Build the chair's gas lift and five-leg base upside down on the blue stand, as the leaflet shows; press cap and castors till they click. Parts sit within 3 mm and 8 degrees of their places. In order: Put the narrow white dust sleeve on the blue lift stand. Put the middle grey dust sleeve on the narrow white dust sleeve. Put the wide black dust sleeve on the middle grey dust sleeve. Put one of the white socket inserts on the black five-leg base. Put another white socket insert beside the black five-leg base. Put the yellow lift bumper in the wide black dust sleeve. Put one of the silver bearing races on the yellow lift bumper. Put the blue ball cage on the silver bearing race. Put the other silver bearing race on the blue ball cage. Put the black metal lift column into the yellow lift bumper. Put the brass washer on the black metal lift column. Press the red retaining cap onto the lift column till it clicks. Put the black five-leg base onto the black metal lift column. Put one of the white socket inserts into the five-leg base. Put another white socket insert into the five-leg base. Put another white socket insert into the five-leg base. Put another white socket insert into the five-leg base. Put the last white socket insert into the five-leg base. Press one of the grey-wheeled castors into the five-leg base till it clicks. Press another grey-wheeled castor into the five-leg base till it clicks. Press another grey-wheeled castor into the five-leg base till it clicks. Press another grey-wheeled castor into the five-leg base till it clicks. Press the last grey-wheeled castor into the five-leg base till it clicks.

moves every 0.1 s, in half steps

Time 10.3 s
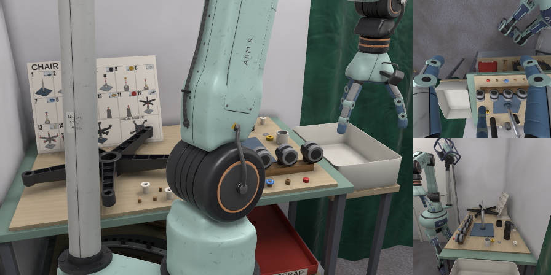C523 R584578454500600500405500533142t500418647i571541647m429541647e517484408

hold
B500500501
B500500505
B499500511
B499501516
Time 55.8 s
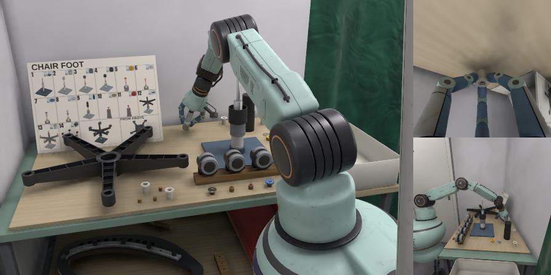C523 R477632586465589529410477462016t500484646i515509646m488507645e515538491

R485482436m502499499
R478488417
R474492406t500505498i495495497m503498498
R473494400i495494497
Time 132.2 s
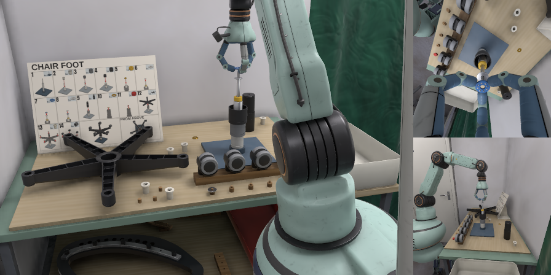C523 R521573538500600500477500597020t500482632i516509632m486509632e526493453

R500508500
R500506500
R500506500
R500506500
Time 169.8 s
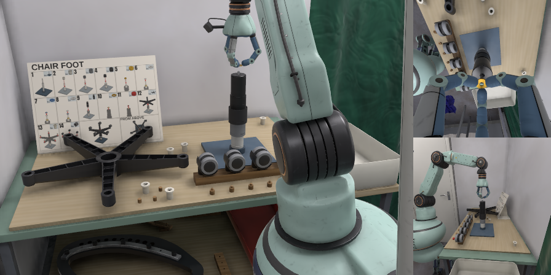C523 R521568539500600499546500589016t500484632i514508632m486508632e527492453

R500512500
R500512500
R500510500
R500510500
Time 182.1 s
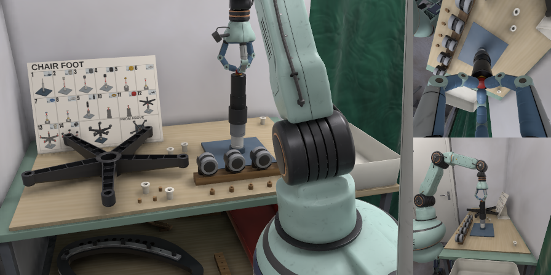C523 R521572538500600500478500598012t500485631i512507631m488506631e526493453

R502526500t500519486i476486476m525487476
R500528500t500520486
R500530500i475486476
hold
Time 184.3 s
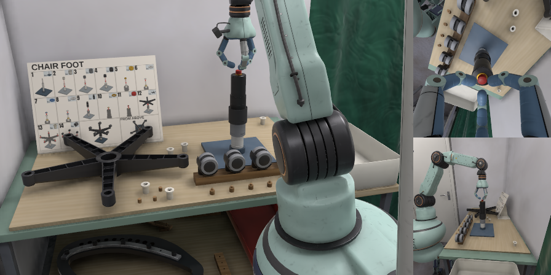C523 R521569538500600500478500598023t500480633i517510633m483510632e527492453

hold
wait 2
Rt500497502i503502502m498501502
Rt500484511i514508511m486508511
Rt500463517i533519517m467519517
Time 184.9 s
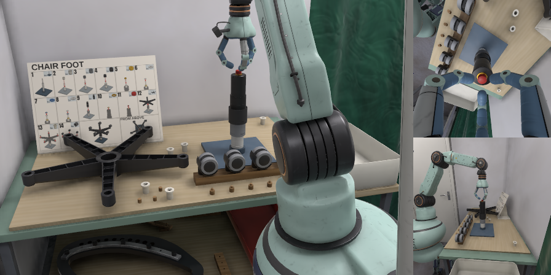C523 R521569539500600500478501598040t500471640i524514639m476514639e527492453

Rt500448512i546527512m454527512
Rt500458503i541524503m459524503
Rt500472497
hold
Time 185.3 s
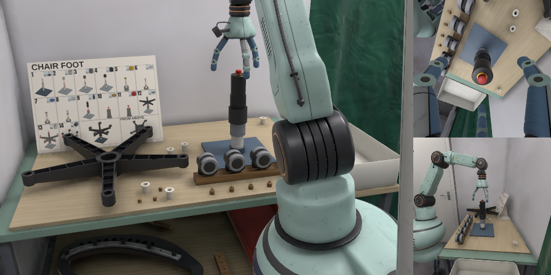C523 R521569539500600500478501598142t500421647i569540647m431540647e527492453

Ri504502499m496502499
hold
hold
R500494500
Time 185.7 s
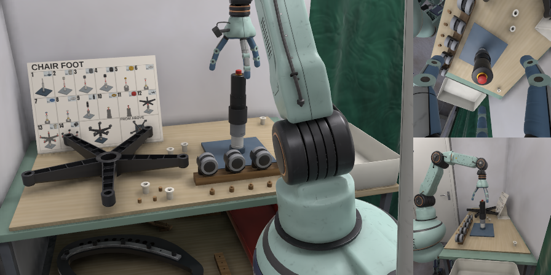C523 R521569538500600499478501598142t500418647i571541647m429541646e527492453

R500486500
hold
R500496500
hold
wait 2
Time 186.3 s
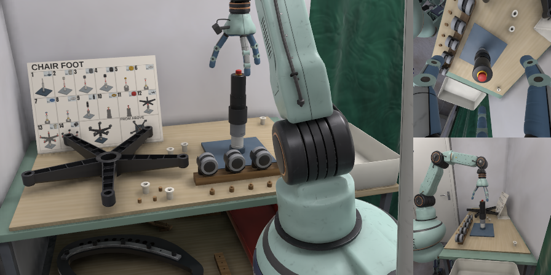C523 R521567539500600500478501598142t500418647i571541647m429541646e527492453

R500492500e500492500
R500478500e500476500
R498462500e500462500
R496450499e502456498
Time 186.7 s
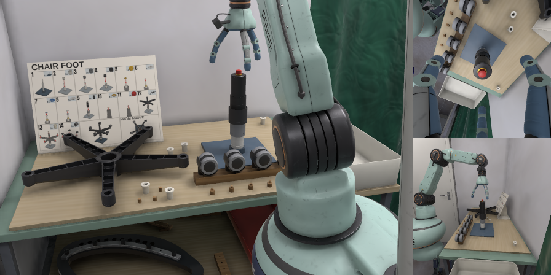C523 R521562539500600500478501598142t500418647i571541647m429541647e527488453

R498448500e502454498
R500454500e502454500
R500458500500500502500e502454500
R498460500e502454500
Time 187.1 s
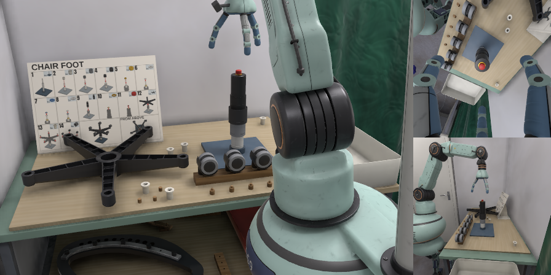C523 R521551538499600499478500598142t500418647i571541647m429541647e527478452

R498460500e502454500
R500464500e502454502
R502478500500500498500e502458502
R504492501
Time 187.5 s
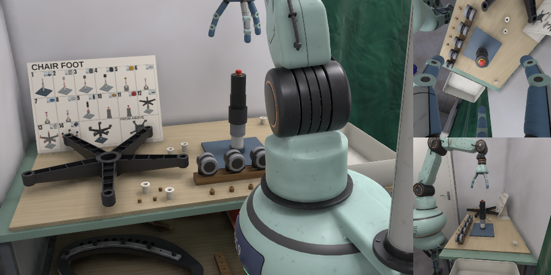C523 R521544538500600499478500598142t500418647i571541647m429541646e528468453

R502500500500500498500
R504502501
hold
hold
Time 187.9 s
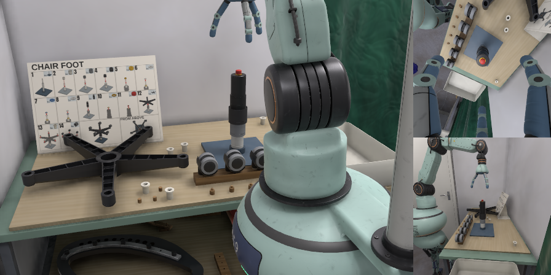C523 R522544539500600500478500598142t500418647i571541647m429541647e528467453

R479510494500502500500t500507500i494496500m506496500
R463524491500506500500t500513500i489494500m511494500
R451536489500510500500m510494500
R440546485500512500500t500508502i490494503m511494503
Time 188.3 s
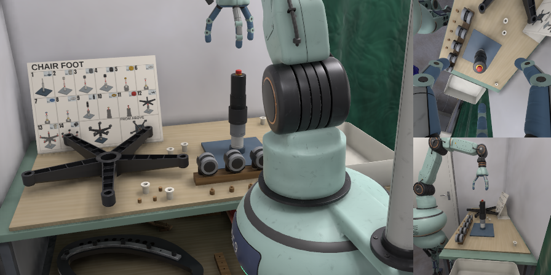C523 R514549537501600499482501598126t500429647i562536647m438535647e525467453

R428552483500514500500t500498500i498499500m502499500
R420556481500514500500t500498499
R418560479502514502500t500499498
R418558479502516502500t500506501i493496501m507496501
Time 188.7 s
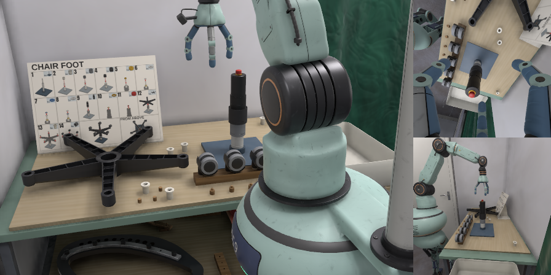C523 R497562532501600500493500600122t500429646i559534647m441534647e518469453

R418558479500516502500t500522502i473484500m527484500
R420560481500514502500t500501500i502501499m498501499
R418560481500514500500t500495499
R418558479500514500500t500488498i516509498
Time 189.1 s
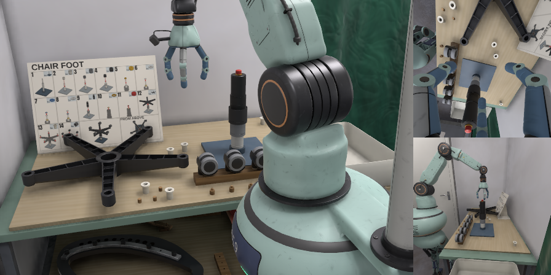C523 R480575528501600499505501600108t500436648i553530648m447530648e509474456

R418558479502516502500
R418558481502516502500
R418560481500514502500
R418560481500514502500
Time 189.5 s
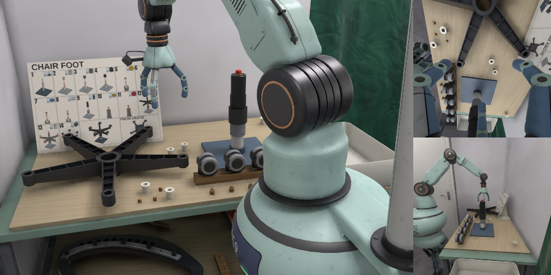C523 R462588523501600500516500599122t500431646i559534647m440534646e499481459

R418560479500516500500
R418560479500516500500
R420560481502514502500
R422560482502514502500
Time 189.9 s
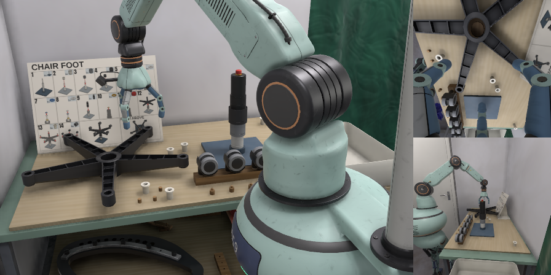C523 R444601518501600500528500596122t500431646i560534647m440534646e488491461

R424556480500514502500
R430552483500512502500
R442548485502510502500
R459544489502508502500
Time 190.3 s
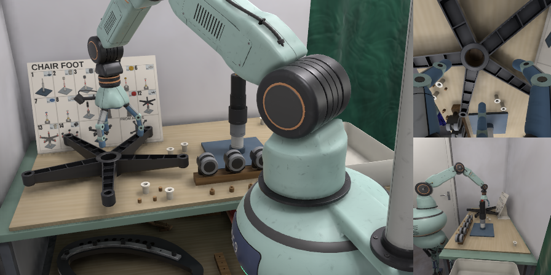C523 R428613514501600500537500593122t500431646i560534647m440534646e478502462

R477540494
R490534498500502500500
R498520500
hold
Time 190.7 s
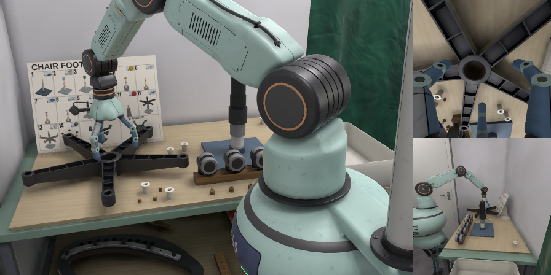C523 R425620514501600500539500592122t500431646i560534647m440534646e475507463

hold
hold
R500512502
R502524502
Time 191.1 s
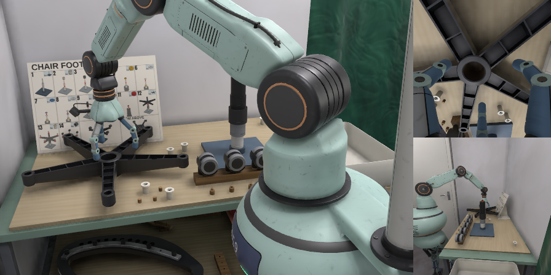C523 R425622514501600500539500592122t500431646i560534647m440534646e475508463

R502530500
R500530500
R500528500
R500524500
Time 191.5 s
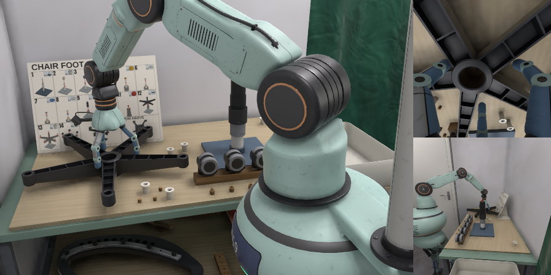C523 R426629514501600500539500592122t500431646i560534647m440534646e474512465

R500518500
R500514500
hold
R500502500
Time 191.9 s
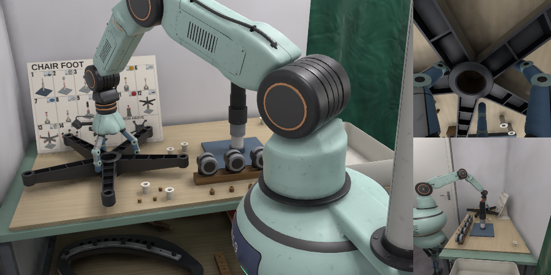C523 R425631514500600500539500592122t500431646i560534647m440534646e473514465

Rt500507500i495498500m505497500
hold
Ri496498500m505497500
Rt500498500i496497500m505497500
Ri496497500m505497500
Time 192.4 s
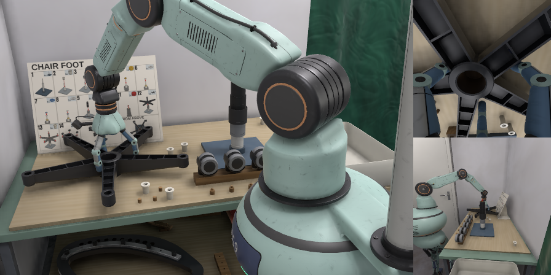C523 R426631514501600500539500592111t500435646i555532647m446531646e473514465

Ri496497500m505497500
Ri495497500m505497500
Ri495497500m505497500
Ri495497500m505497500
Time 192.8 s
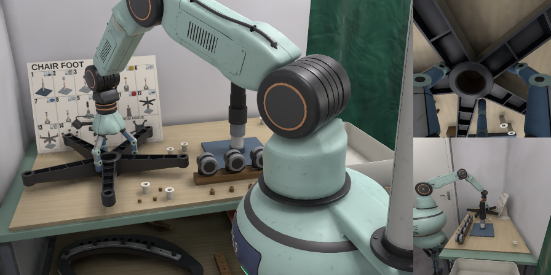C523 R426631514500600500539500592104t500433646i549528646m452528646e473514465

Ri495497500m505497500
Ri495498500m505497500
Ri495498500m505497500
Ri495498500m505497500
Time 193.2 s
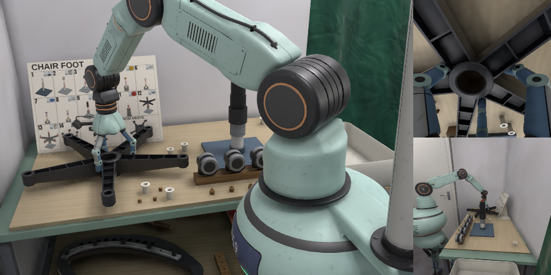C523 R426631514500600500539500592095t500433646i544526646m457525646e473514465

Ri496497500m504498500
Ri496497500m504498500
Ri496497500m504498500
Ri496497500m504498500
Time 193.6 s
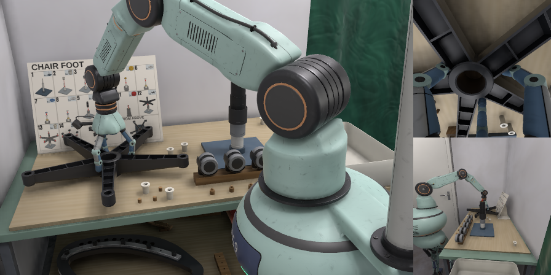C523 R425631514500600500539500592088t500433646i539523646m462522646e473514465

Ri496498500m504498500
Ri496498500m504498500
Ri496498500m504498500
Ri496498500m504498500
